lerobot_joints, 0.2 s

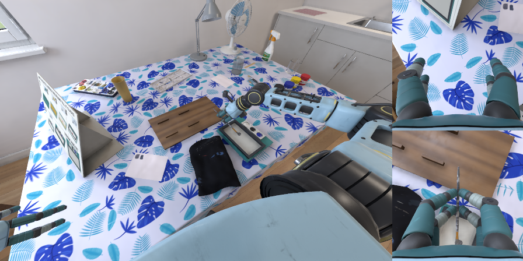R joints -7 85 -6 113 83 -48 82, 481 -356 81, 46 26 -85, 50 -87 0, 0, tips 19 -7 130, 19 9 130, -19 8 130, -19 -9 131. L joints -1 146 -43 140 45 8 151, 351 360 122, 46 -21 -86, -42 -91 0, 112, tips 19 66 131, 19 -66 131, -19 -66 131, -19 66 131. Torso joints 623. Base. Head -26 52. Camera 119 -33 566, 55 -27 -79, -44 -90 0
{"right_j1.pos": -7.2, "right_j2.pos": 84.6, "right_j3.pos": -6.4, "right_j4.pos": 113.0, "right_j5.pos": 83.4, "right_j6.pos": -47.9, "right_j7.pos": 82.2, "right_grip.pos": 0, "right_thumb_x.pos": 18.6, "right_thumb_y.pos": -6.8, "right_thumb_z.pos": 130.3, "right_index_x.pos": 18.6, "right_index_y.pos": 8.6, "right_index_z.pos": 130.3, "right_middle_x.pos": -18.6, "right_middle_y.pos": 8.4, "right_middle_z.pos": 130.4, "right_ring_x.pos": -18.6, "right_ring_y.pos": -8.5, "right_ring_z.pos": 130.5, "left_j1.pos": -1.3, "left_j2.pos": 146.1, "left_j3.pos": -42.8, "left_j4.pos": 140.1, "left_j5.pos": 44.6, "left_j6.pos": 8.4, "left_j7.pos": 150.7, "left_grip.pos": 100, "left_thumb_x.pos": 18.6, "left_thumb_y.pos": 66.1, "left_thumb_z.pos": 131.0, "left_index_x.pos": 18.6, "left_index_y.pos": -66.1, "left_index_z.pos": 131.0, "left_middle_x.pos": -18.6, "left_middle_y.pos": -66.1, "left_middle_z.pos": 131.0, "left_ring_x.pos": -18.6, "left_ring_y.pos": 66.1, "left_ring_z.pos": 131.0, "t1.pos": 622.7, "forward.pos": 0.0, "left.pos": 0.0, "turn_left.pos": 0.0, "pan.pos": -26.0, "tilt.pos": 52.1}

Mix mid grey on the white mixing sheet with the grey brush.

{"right_j1.pos": -10.4, "right_j2.pos": 94.4, "right_j3.pos": -8.9, "right_j4.pos": 113.5, "right_j5.pos": 90.6, "right_j6.pos": -38.8, "right_j7.pos": 81.6, "right_grip.pos": 0, "right_thumb_x.pos": 18.6, "right_thumb_y.pos": 5.1, "right_thumb_z.pos": 124.5, "right_index_x.pos": 18.6, "right_index_y.pos": -9.3, "right_index_z.pos": 121.3, "right_middle_x.pos": -18.6, "right_middle_y.pos": -9.7, "right_middle_z.pos": 121.3, "right_ring_x.pos": -17.6, "right_ring_y.pos": 8.5, "right_ring_z.pos": 121.5, "left_j1.pos": -1.4, "left_j2.pos": 146.1, "left_j3.pos": -42.7, "left_j4.pos": 140.1, "left_j5.pos": 44.7, "left_j6.pos": 8.5, "left_j7.pos": 150.8, "left_grip.pos": 100, "left_thumb_x.pos": 18.6, "left_thumb_y.pos": 66.1, "left_thumb_z.pos": 131.0, "left_index_x.pos": 18.6, "left_index_y.pos": -66.2, "left_index_z.pos": 131.0, "left_middle_x.pos": -18.6, "left_middle_y.pos": -66.2, "left_middle_z.pos": 131.0, "left_ring_x.pos": -18.6, "left_ring_y.pos": 66.2, "left_ring_z.pos": 131.0, "t1.pos": 622.4, "forward.pos": 0.0, "left.pos": 0.0, "turn_left.pos": 0.0, "pan.pos": -26.0, "tilt.pos": 52.1}
